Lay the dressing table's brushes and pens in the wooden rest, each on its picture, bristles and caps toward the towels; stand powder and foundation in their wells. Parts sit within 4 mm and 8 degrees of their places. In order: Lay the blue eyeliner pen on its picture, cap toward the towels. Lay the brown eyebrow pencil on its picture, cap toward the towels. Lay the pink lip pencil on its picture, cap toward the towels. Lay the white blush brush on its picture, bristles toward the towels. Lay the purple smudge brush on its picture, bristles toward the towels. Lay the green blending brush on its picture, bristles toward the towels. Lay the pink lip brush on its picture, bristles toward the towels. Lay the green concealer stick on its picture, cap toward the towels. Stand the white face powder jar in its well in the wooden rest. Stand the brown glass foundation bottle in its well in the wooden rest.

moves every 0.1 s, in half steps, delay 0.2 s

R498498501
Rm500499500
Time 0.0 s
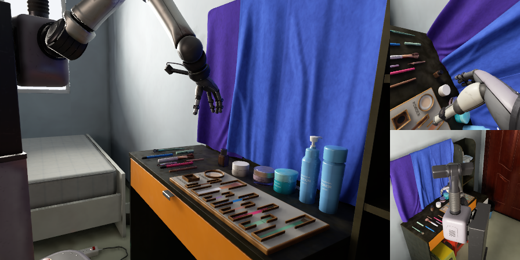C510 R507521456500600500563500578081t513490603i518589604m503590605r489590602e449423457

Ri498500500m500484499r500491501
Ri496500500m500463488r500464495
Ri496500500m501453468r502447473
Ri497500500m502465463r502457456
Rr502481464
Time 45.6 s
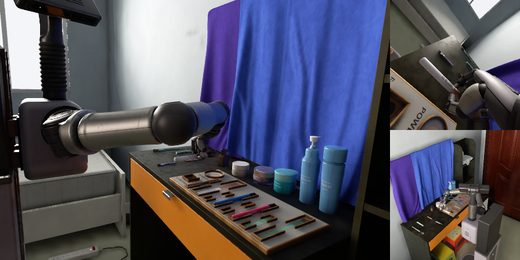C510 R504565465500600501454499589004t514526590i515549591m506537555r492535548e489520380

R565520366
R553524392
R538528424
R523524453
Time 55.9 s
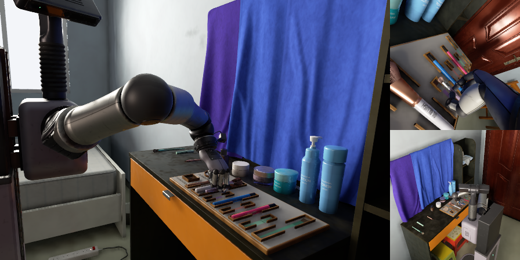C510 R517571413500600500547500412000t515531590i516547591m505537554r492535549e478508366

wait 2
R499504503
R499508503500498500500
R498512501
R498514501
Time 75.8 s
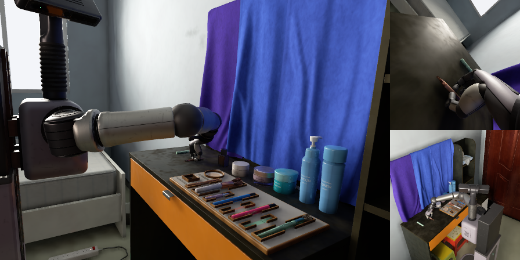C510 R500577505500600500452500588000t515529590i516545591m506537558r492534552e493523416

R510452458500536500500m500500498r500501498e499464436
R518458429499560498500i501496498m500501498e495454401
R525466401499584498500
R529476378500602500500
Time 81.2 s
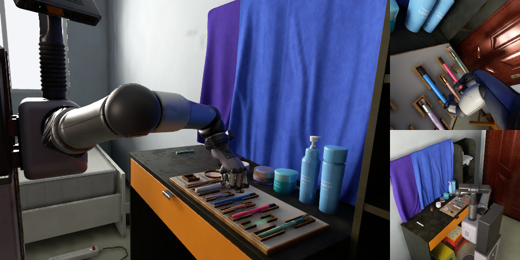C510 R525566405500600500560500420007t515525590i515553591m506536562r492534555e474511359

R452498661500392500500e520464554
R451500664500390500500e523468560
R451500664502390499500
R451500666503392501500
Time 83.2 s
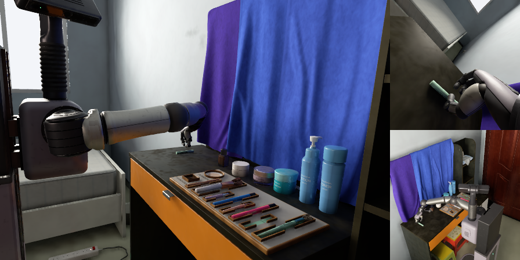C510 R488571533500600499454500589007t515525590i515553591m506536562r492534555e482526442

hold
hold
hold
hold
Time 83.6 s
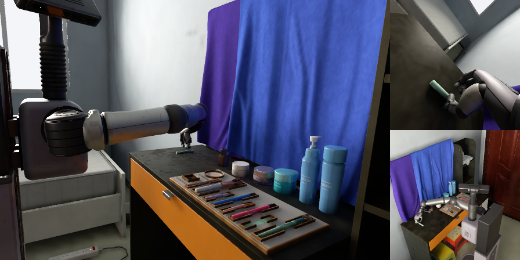C510 R488572534500600500453500588007t515525590i515553591m506536562r492534555e482527443

hold
R499498498
hold
R499498498
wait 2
R497508499t500497500i500503500
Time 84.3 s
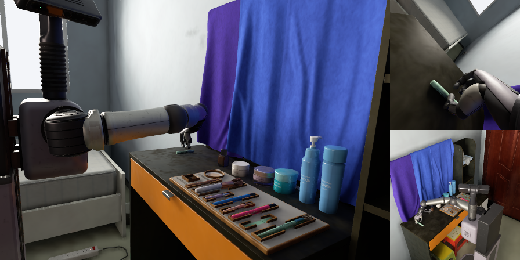C510 R488572533500600500453500588007t515525590i515553591m506536562r492534555e482527443

R497520499
R499528498
R499526498
R497520499
R498514501
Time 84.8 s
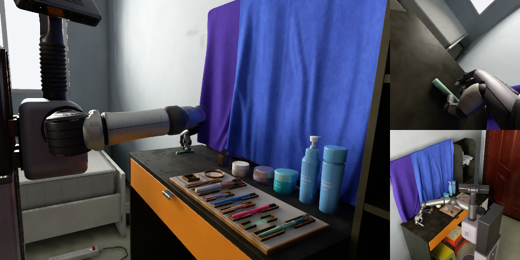C510 R488575533500600500453500588011t515523590i515556591m506536563r492534555e482528443

hold
R498502501
hold
Ri499501501
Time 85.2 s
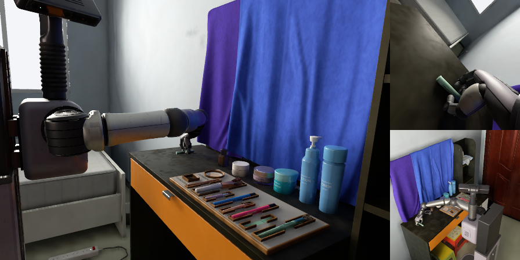C510 R488578533500600500453500588011t515522590i515556591m506536563r492534555e482529443

hold
Rt500504500i500497501
Rt500505500i501496500
Ri501495500
Ri501495500
Ri500496500
Rt500501500i500496500
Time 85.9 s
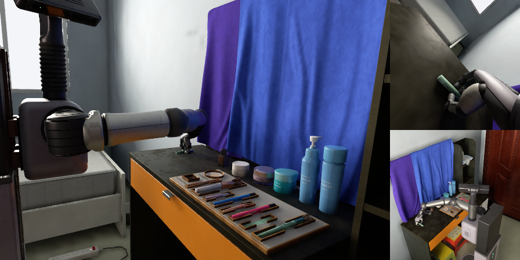C510 R488578533500600500453500588005t515526590i515552591m506536563r492534555e482529443

Rt500499500i500499500
Rt500501499i500498499m500500498r500501498
R500498500t500502498m500500497r500500497
R500486500t500504498i500496499
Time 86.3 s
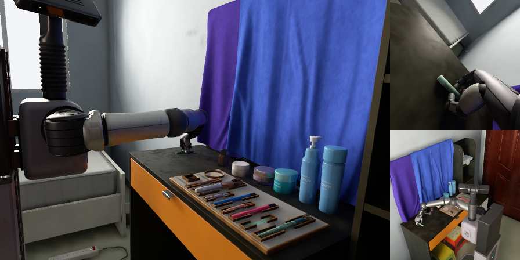C510 R488578533500600500453500588003t515527590i515549591m506536563r492534555e482529443

R499472498m500500497r500500498
R499458496i501496499m500500497r500500498
R501452487t501504499r500500498
R510450464m500500497r500500498
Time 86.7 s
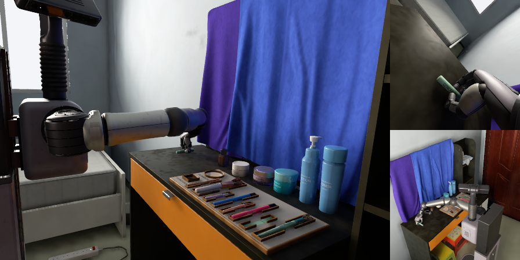C510 R488576533500600500453500588003t514527589i515548591m506536559r492534552e482528443

R519452437r500501498e534476432
R531460401e547480397
R540470374i500496498m500501498r500501499e548486373
R547484352e542492356
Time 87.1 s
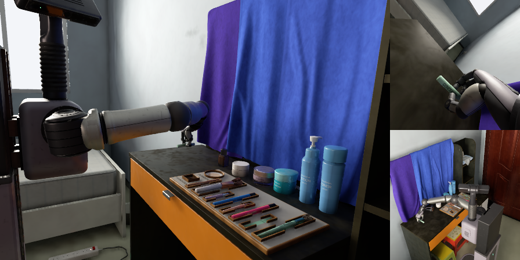C510 R490568528500600500453500588002t515528590i516548592m506537556r492534550e485524437

R548492343e529500350
R550498338e516508351
R550498338
R551500340
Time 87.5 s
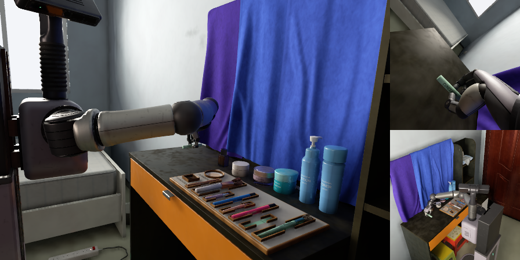C510 R498565504500600501453500589003t515527590i515548592m506537554r492535549e493522413

R551500340
R550500338
R550500338e465522389
R550500338
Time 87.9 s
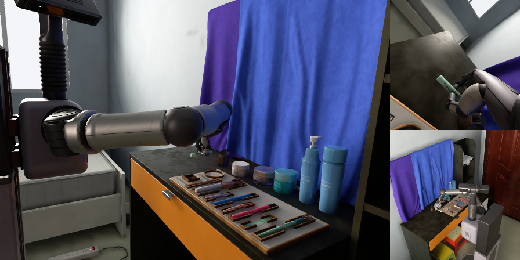C510 R507564475500600501453499589003t515527590i515548592m506537554r492535549e492523388

R553500339
R553498339
R553498339
R551498340
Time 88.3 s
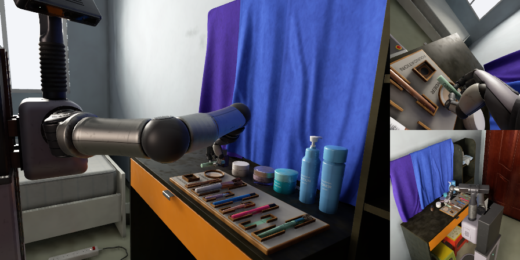C510 R515565450500600501453499588003t515527590i515548592m506537554r492535549e485527369

R551500340
R551504340
R551508342
R547514354
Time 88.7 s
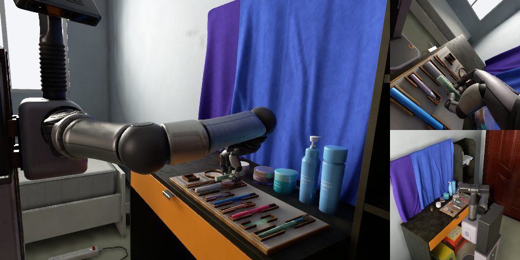C510 R524564422500600501453499588003t515527590i515548592m506537554r492535549e478528359

R541520371
R530526403
R521526437
R511522468
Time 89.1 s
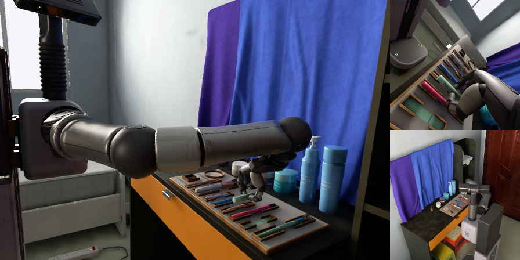C510 R533566395500600501453499588003t515527590i515548592m506537554r492535549e476529357

R505514485
hold
R500502500
hold
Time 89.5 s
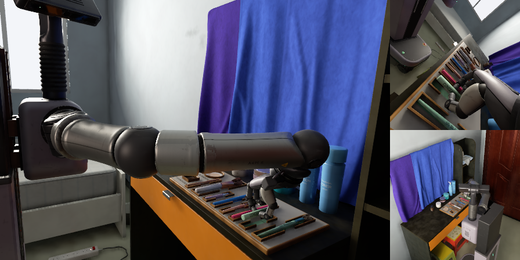C510 R537571384500600501453499588003t515527590i515548592m506537554r492535549e477529358

Rt500503499i501495497r500501499
hold
hold
hold
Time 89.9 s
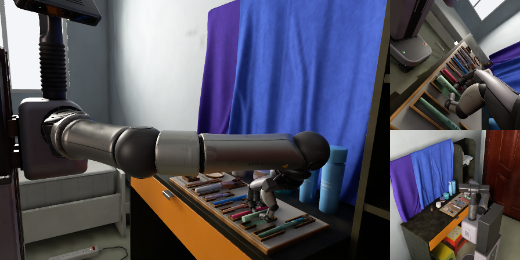C510 R537572383500600500453500588003t515527590i515548591m506537554r492535549e478529358

R499498503
hold
hold
R499502503500498500500
R499506503
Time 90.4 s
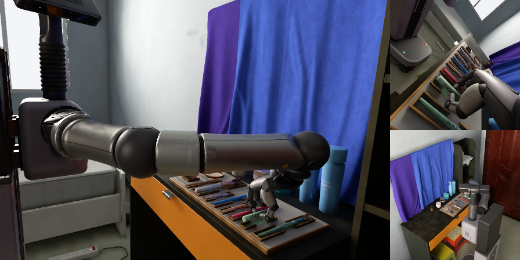C510 R537572383500600500453500588003t515527590i515548591m506537554r492536548e478529358

R499512503
R499514503
R499510503
hold
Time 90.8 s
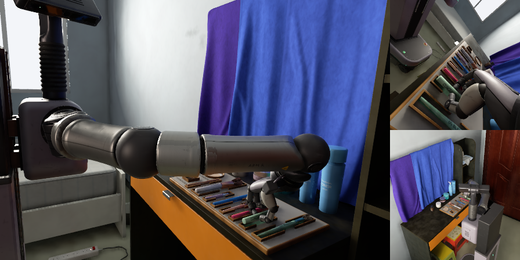C510 R537573383500600500452500588003t515527590i515548591m506537554r492536548e478529358

R498500501
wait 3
Rt500503500i501497499
Rt500501500i500499500
Rt500499500i500501500
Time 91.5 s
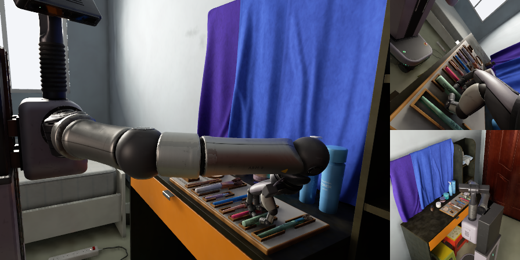C510 R537574384500600500452500588003t515527590i515548591m506537554r492536548e478530358

Rt500498499i499502499
Rt500497499i500503499
Rt500496501i500503500
Rt500498500i499504500m500500502r500499501
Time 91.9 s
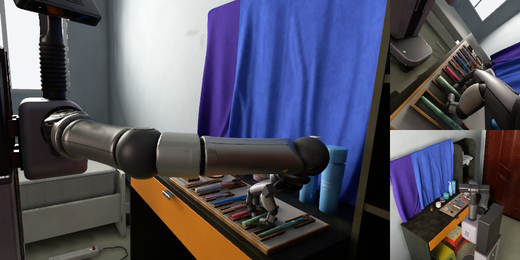C510 R537574384500600500452500588005t514526590i515549591m506537554r492536548e478530358

Rt500500501i499504500m500499505r500499504
Rt500501500m500500505r500498505
R498486501i500501501m500500505r500499505
R499472503
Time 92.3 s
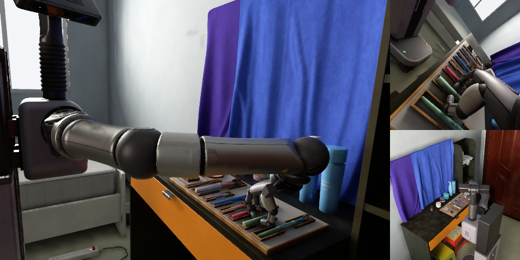C510 R537574384500600500452500588010t514523590i515553591m506537556r492535549e478530358

R498458507m500500503r500500502
R499450515500502500500
R500450534500508500500r500500501e501498502
R501452559500514500500
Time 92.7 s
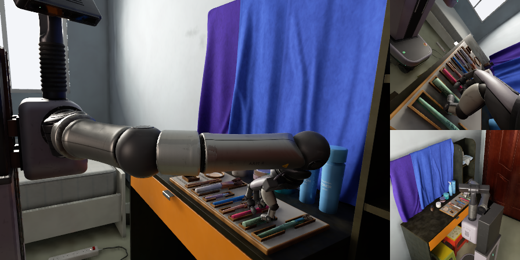C510 R537571384500600500453500588010t514524591i515555592m506537561r492534554e478529359

R500462592500522500500
R502472619500528500500
R503484638500532500500
R504492646500534500500
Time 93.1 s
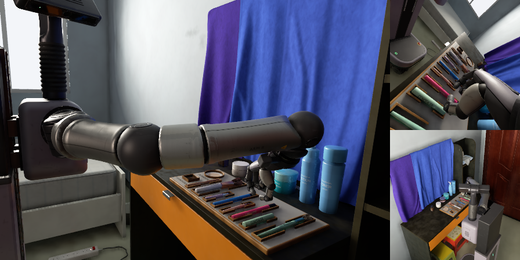C510 R538563393500600500459500591010t514524590i515555592m506537562r492534555e478528359

R504496652500536500500
R504498652502538499500
R502498653502538499500
R502500653502536499500
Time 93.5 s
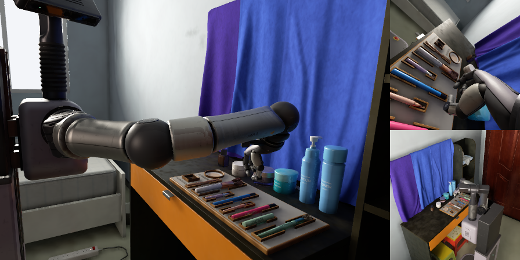C510 R538561418500600499478501598010t514524590i515555592m506537562r492534555e481526363

R504500652501536497500e534490566
R505502650501536497500e532492573
R503504638502534499500
R503504621500530500500
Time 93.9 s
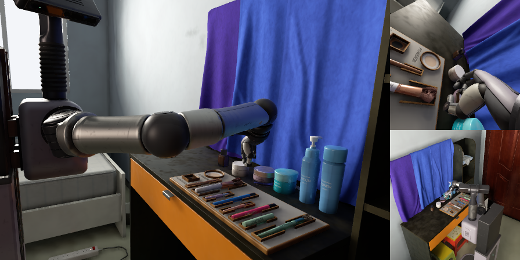C510 R539560444500600500501500600010t514524590i515555592m506537562r492534555e487524373

R500504592500522500500
R500504562499514498500
R500504534501508497500
hold
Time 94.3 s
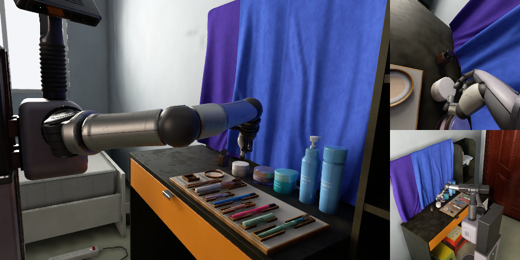C510 R540561466499600499519501598010t514524590i515555592m506537562r492534555e491522386

R500502504
hold
hold
hold
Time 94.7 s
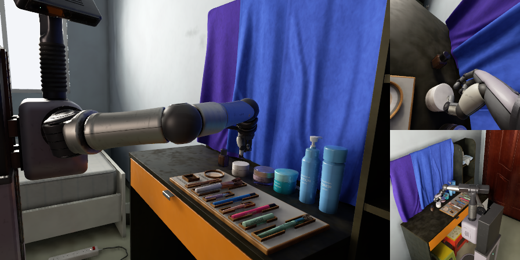C510 R540562471500600500523500597010t514524590i515555592m506537562r492534555e492521389

hold
hold
R497498499
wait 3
Rt500500501i500502502m499500501
Rt500495506i499509508m499500510
Rt500484513i501521513m498511528
Rt501475512i503527510m499537539
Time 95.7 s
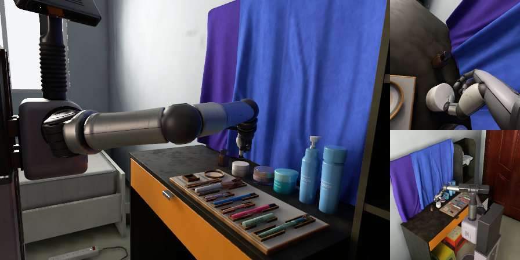C510 R540562470500600500522500597010t514524591i515555592m505537562r492534555e492521389

Rt499473506i504522504m500548531
Ri505511500m502537514
Rt498491499i503506499m502519501
Rt499495499m501510499
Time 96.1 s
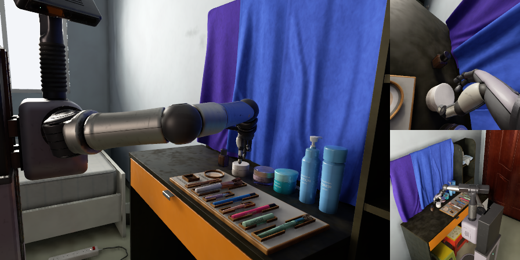C510 R540562470500600500522500597063t515500604i517584605m504567603r492534555e492521389

Rm500506500
hold
R498500501t500508501i500495501m500494500
R497506499i500495501m500495500
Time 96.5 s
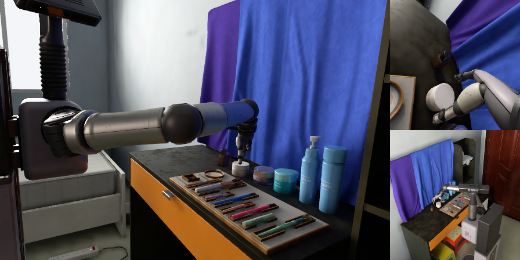C510 R540562470500600500522500597081t513489603i520589604m505589605r492534555e492521389

R497514499i500496500m500495500
R497522499i501500499m500496500
R498526501
R498528501i500503498
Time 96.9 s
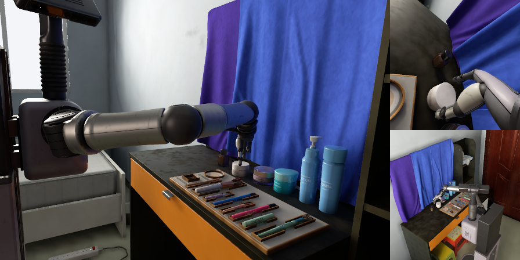C510 R540564470500600500522500597072t513497604i519580607m505584605r492534555e492522389

R498526501i500503498
R498520501i500503498
R498514501t500503501i500507498m500498500
Rt500508501i500505499m500496500r500500498
